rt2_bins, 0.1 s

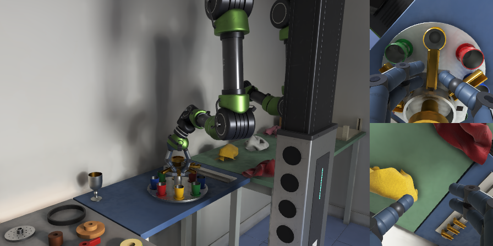R 389 -376 1003, 0 0 -100, -65 76 0, 47, tips 0 -33 146, 12 31 147, -12 31 147. L 359 133 924, -4 -3 -100, 73 68 -5, 19, tips 0 19 145, 12 -17 146, -12 -18 147. Base. Camera -530 1118 1410, 64 -74 -21, -75 -66 1

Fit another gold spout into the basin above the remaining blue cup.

0 137 134 126 126 130 139 193 128 134 128 128 122 128 128 121 128 128 130 137 128 128 128 216 128 128 128 128 128 128 128 128 128 128 128 128
